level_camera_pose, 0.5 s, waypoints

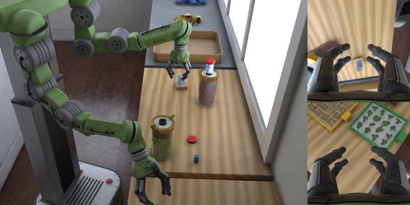R 14 998 756, 38 78 -50, -80 0 -60, 60, tips 18 -38 147, 18 38 147, -18 38 147, -18 -38 147. L 123 929 1445, -2 100 0, -96 -2 27, 42, tips 18 29 147, 18 -29 147, -18 -29 147, -18 29 147. Base. Camera 1111, 0 61 80, 100 0 0
R503750439538578450420500440060t500500500i500500500m500500500r500500500 L531732611498600500404498527042t500500500i500500500m500500500r500500500 B500500500

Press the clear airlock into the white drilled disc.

R503749439538578450420500440061 L536738635499600500425499434042i500500499r500500499
